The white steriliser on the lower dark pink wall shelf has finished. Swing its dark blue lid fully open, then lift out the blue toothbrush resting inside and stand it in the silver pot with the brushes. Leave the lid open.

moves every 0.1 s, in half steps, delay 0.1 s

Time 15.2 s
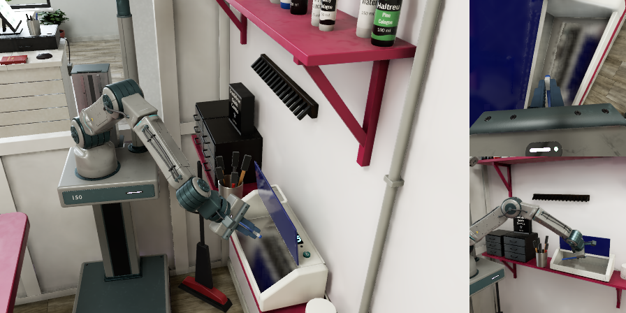C530 R518702490573566519448570451008e422621536

R487446540492478468500
R488448541492480468500
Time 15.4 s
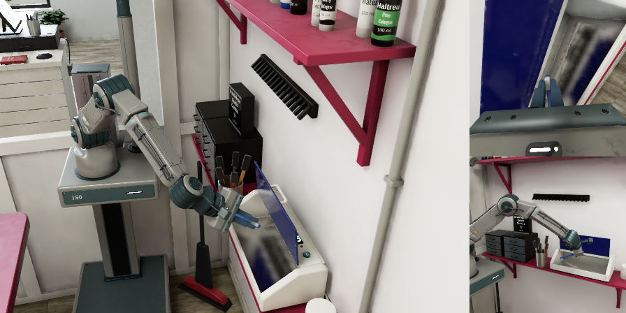C530 R517696494578558522461574446008e416618535

R488448541492480468500
R485448541494478469500e469486498
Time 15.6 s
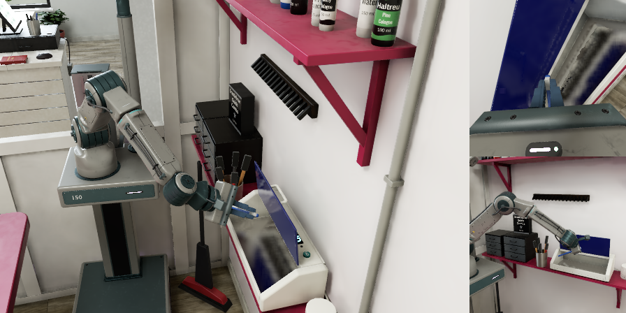C530 R516691498583549527473576441008e412616534

R485446541492478468500
R487446543492478468500
